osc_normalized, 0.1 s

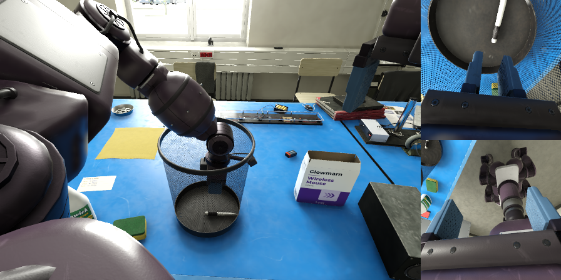R 452 84 528, 0 0 -100, 0 -100 0, 94. L 504 425 128, -4 5 -100, -70 -71 0, 25. Camera 161 66 639, 55 61 -57, 74 -67 0

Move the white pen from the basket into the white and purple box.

[0.000, 0.000, 0.000, 0.000, 0.000, 0.000, -1.00, -0.009, -0.012, -0.124, 0.000, 0.000, 0.000, 0.47]
